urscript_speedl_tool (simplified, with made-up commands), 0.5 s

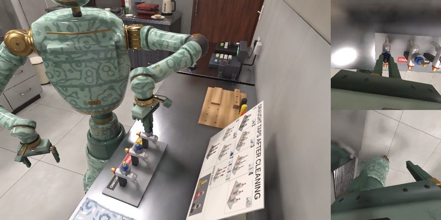R -538 738 547, 0 100 0, -97 0 -24, 110. L -53 519 558, 7 100 2, -49 5 -87, 15. Base. Camera 1561, 1 61 79, 100 -2 0

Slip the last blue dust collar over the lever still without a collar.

right: speedl(in_tool([0.000, 0.000, 0.000, 0.00, 0.00, 0.00]), a=5)
right: rq_move(0)
left: speedl(in_tool([0.000, 0.000, 0.001, 0.00, 0.00, 0.00]), a=5)
left: rq_move(182)
set_base([0.000, 0.000, 0.000])
